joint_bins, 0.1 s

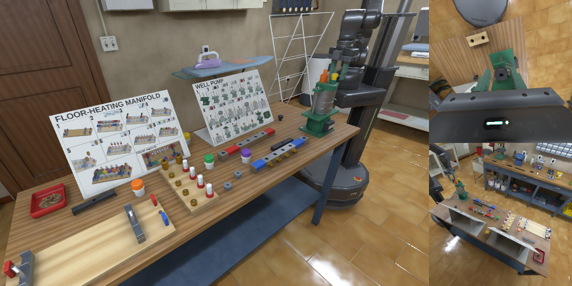R joints -48 22 98 0 61 -145, 377 255 1039, 0 0 -100, -23 97 0, 43. Torso joints 486. Base. Camera 1131 1086 1297, -16 -84 -52, -98 21 -4

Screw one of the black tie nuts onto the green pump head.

128 128 128 129 128 105 101 128 128 128 128
